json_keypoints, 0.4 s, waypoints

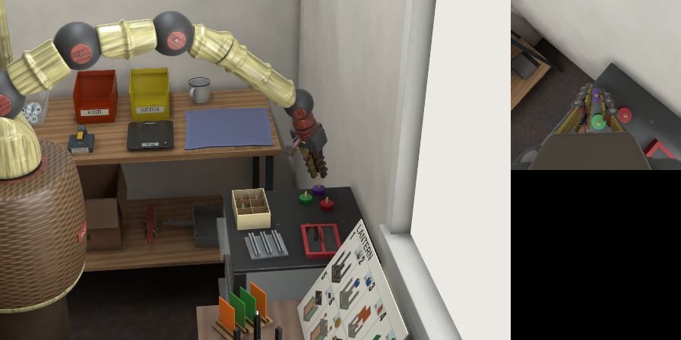R 793 423 77, 22 33 -92, 83 -56 0, 13. Camera 864 -1671 1255, -11 86 -49, 99 12 0
{"arm": {"points": [766.4, 383.7, 187.4, 778.8, 432.2, 77.0, 806.5, 413.5, 77.0]}}

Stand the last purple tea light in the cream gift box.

{"arm": {"points": [767.8, 384.3, 153.5, 780.3, 432.7, 43.1, 808.0, 414.1, 43.1]}}
